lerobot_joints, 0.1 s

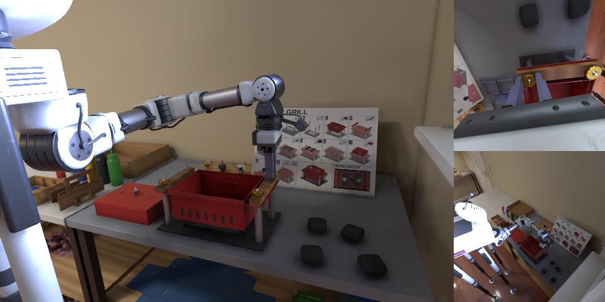R joints -24 91 80 107 86 99 165, 658 -237 148, 1 0 -100, -93 -36 -1, 26. Torso joints 617. Base. Camera 34 -621 423, 73 63 -28, 64 -77 -6
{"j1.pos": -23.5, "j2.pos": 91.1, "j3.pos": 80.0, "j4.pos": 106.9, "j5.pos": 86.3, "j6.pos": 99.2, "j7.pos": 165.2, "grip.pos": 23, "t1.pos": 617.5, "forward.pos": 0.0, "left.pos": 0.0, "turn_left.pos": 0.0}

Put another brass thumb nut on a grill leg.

{"j1.pos": -23.6, "j2.pos": 91.0, "j3.pos": 80.2, "j4.pos": 106.9, "j5.pos": 86.4, "j6.pos": 99.1, "j7.pos": 165.3, "grip.pos": 37, "t1.pos": 617.5, "forward.pos": 0.0, "left.pos": 0.0, "turn_left.pos": 0.0}
